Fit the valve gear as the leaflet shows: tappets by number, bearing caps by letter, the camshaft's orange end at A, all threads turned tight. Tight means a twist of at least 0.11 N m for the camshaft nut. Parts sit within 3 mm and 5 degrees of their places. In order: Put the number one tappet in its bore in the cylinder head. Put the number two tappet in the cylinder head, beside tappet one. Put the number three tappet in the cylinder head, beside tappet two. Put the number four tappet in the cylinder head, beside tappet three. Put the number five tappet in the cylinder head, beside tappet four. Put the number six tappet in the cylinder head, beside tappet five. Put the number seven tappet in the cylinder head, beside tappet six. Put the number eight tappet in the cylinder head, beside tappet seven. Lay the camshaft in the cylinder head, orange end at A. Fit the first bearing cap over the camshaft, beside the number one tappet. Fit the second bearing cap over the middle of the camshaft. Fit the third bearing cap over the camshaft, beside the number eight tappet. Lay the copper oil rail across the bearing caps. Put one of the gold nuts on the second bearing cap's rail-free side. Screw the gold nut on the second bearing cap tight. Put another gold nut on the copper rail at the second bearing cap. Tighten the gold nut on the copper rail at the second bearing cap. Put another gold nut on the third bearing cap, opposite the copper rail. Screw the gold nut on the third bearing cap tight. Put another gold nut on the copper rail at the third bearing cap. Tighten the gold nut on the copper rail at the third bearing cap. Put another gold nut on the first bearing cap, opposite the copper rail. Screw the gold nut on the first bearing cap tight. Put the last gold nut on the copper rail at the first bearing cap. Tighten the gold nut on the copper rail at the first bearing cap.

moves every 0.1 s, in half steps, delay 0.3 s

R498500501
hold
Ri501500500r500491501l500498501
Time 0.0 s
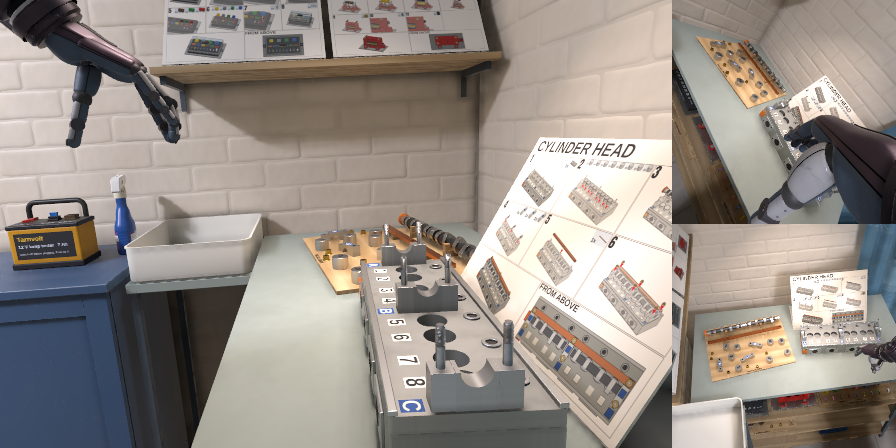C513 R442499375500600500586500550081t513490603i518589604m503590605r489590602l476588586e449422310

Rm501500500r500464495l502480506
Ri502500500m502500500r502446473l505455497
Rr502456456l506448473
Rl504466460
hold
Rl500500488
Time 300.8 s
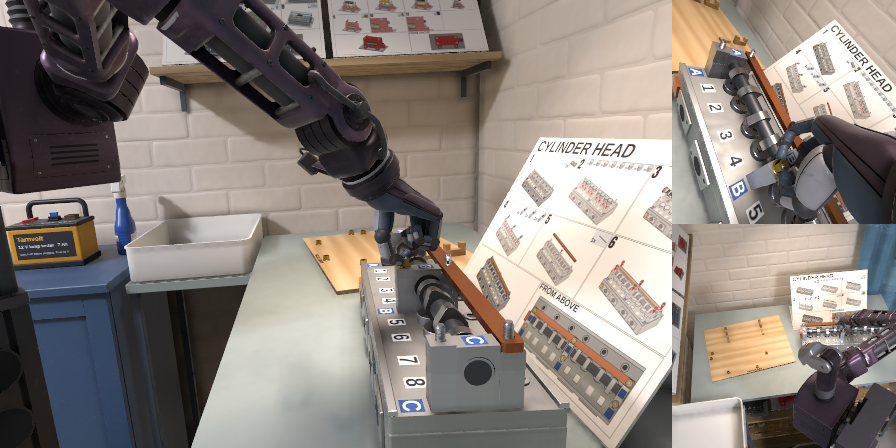C513 R521542379500600500586500551003t508528590i522549591m505538558r492535552l482533548e454460338

Rt499501500i501499500
Rt501503500i499497500
Rt504506499i496494499
Rt506508498i495492498
Rt506506499
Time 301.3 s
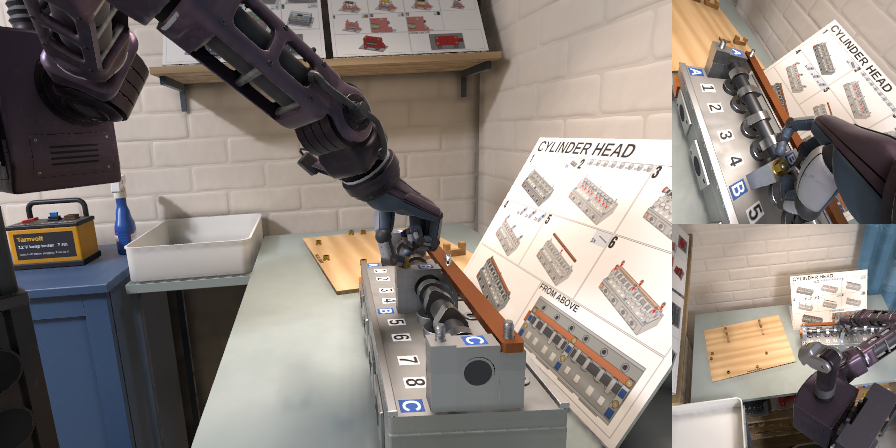C513 R521542379500600500586500551005t505527590i525551591m505538558r492535552l482533548e454460338

hold
hold
hold
hold
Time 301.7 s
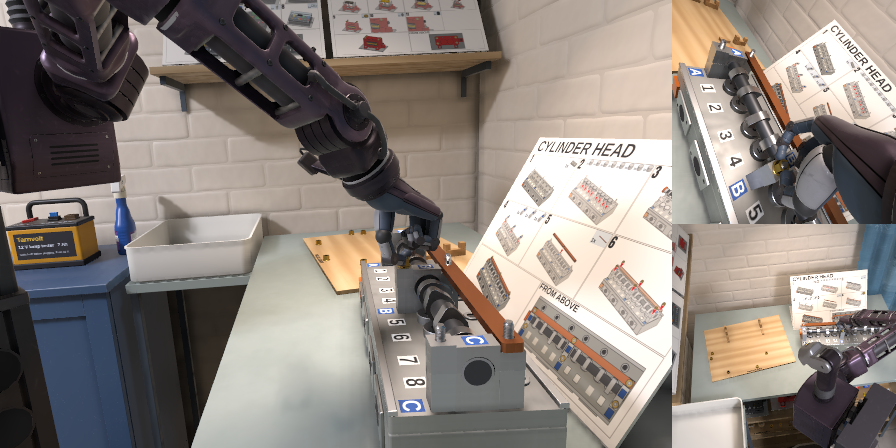C513 R521542379500600500586500551000t508530590i522547592m505538558r492535552l482533548e454460338

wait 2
Ri497495497
hold
Rt502505497
Rt500502498i500498498
Rt497498499i503502499
Rt497497500i503503500
Rt500497500i501504500
Rt504497500i496504500
Rt508497500i493504500
Rt508498500i493503500
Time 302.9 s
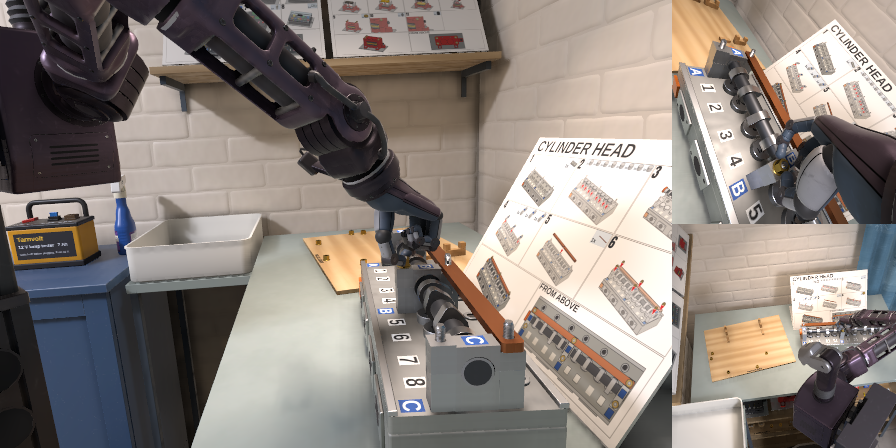C513 R521542379500600500586500551003t506528589i524549591m505538558r492535552l482533548e454460338

Rt499500500i500500501
Rt501499501i498501501m500499503r500500502l500500501
Rt501499501i497501500m500499504l501499502
Rt503498501i496502500
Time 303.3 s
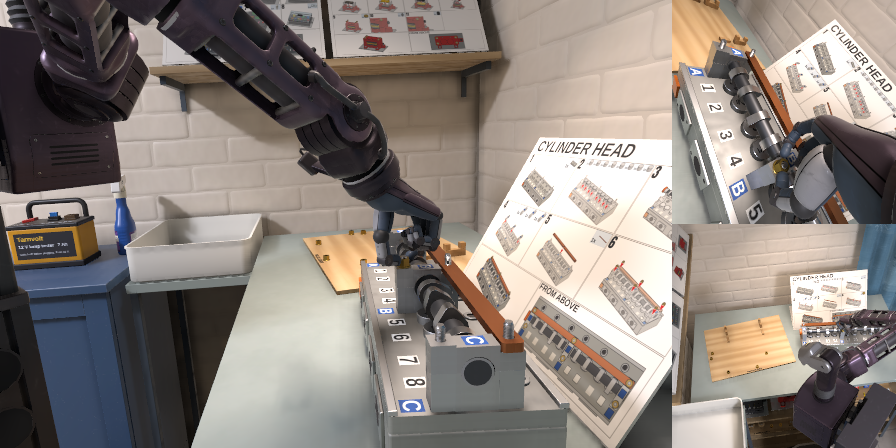C513 R521542379500600500586500551008t513525590i518554591m505538558r492535552l482533548e454460338

Rr500500501l501500501
R498500504500498500500
R498502504500486500500r500499501
R500502503500472500500
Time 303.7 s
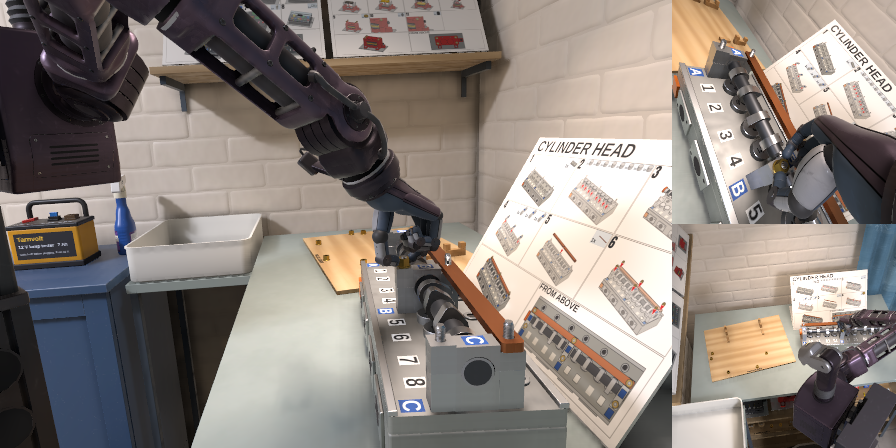C513 R521542379500600500586500551009t514524590i515555592m505537562r492535554l482532549e454460338

R500500503500464500500
R498500504500462500500
R498500504500462500500
R498502504500462500500
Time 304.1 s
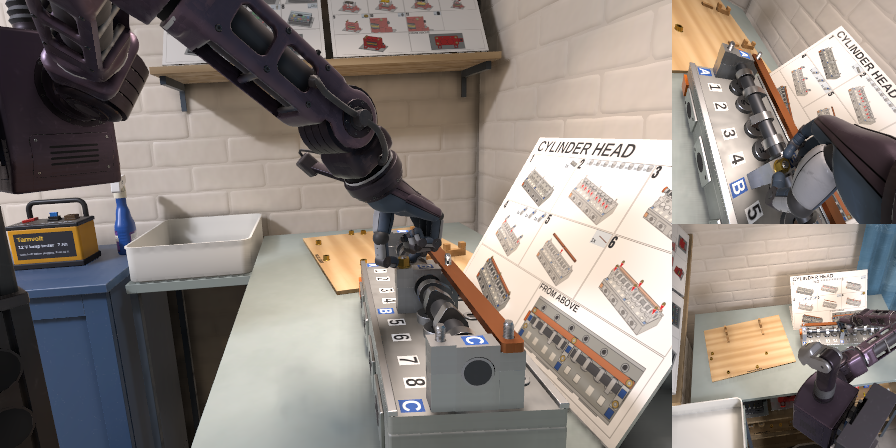C513 R521543379500600500581500559010t514523591i515556592m505537562r492534555l482533550e455460338

R501500504500474500500
R500500503
hold
hold
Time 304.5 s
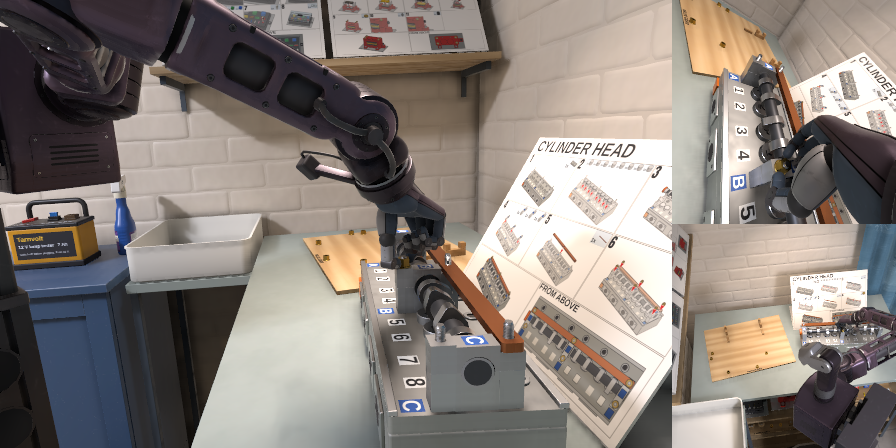C513 R520543379500600500562500578010t514523591i515556592m505537562r492534555l482533550e452471335

hold
Rt500505500i500495500
hold
Ri500495500
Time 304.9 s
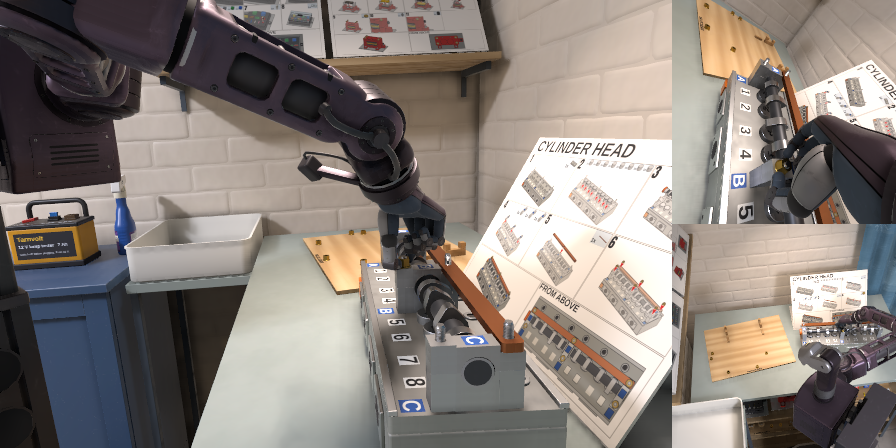C513 R520543379500600500559500581010t514523591i515556592m505537562r492534555l482533550e453473335

Ri501495500
Rt500497499i500499499
Rt501506496i502492495m500500499r500500499
Rt502515491i503484489m500500497r500500497l500500498
Rt503521487i505479484
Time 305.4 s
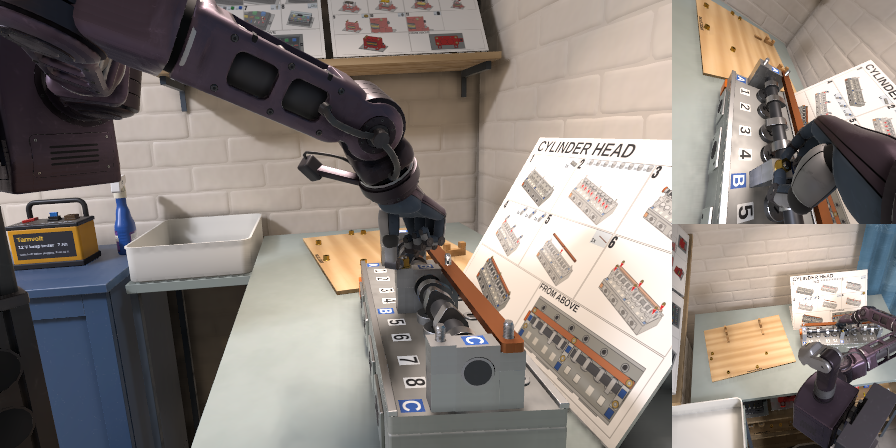C513 R520543379500600500559500581005t514527591i515551593m505537562r492534555l482533550e453473335

R497498503500504500500m500500497
R497498503500514500500t503521487i505478484m500500497r500500498l501500498
R498498501500524500500r500500498
R498498501500528500500m500500497r500500498l501500498
